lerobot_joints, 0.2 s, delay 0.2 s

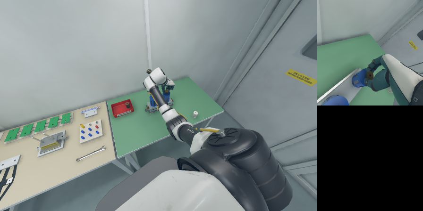R joints 32 14 77 -23 -97 67, 526 -434 149, 1 1 -100, 20 -98 0, 18, tips 15 31 124, 24 62 125, 7 66 125, -10 42 58, -21 41 52. Torso joints 453. Base. Head -34 50. Camera 58 -46 701, 53 -36 -77, -56 -83 0
{"j1.pos": 32.1, "j2.pos": 13.9, "j3.pos": 77.2, "j4.pos": -23.1, "j5.pos": -96.6, "j6.pos": 66.9, "grip.pos": 19, "thumb_x.pos": 15.5, "thumb_y.pos": 30.7, "thumb_z.pos": 124.2, "index_x.pos": 23.6, "index_y.pos": 62.2, "index_z.pos": 124.9, "middle_x.pos": 7.2, "middle_y.pos": 66.0, "middle_z.pos": 125.2, "ring_x.pos": -10.0, "ring_y.pos": 42.2, "ring_z.pos": 57.7, "little_x.pos": -21.4, "little_y.pos": 40.9, "little_z.pos": 52.5, "t1.pos": 452.7, "forward.pos": 0.0, "left.pos": 0.0, "turn_left.pos": 0.0, "pan.pos": -34.2, "tilt.pos": 50.1}

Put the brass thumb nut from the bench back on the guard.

{"j1.pos": 47.1, "j2.pos": 10.9, "j3.pos": 50.8, "j4.pos": -29.1, "j5.pos": -110.1, "j6.pos": 103.4, "grip.pos": 4, "thumb_x.pos": 15.6, "thumb_y.pos": 41.0, "thumb_z.pos": 121.2, "index_x.pos": 22.2, "index_y.pos": 58.1, "index_z.pos": 123.8, "middle_x.pos": 6.2, "middle_y.pos": 59.7, "middle_z.pos": 123.1, "ring_x.pos": -11.0, "ring_y.pos": 42.5, "ring_z.pos": 56.7, "little_x.pos": -21.4, "little_y.pos": 41.9, "little_z.pos": 51.5, "t1.pos": 452.7, "forward.pos": 0.0, "left.pos": 0.1, "turn_left.pos": 0.0, "pan.pos": -34.2, "tilt.pos": 50.1}
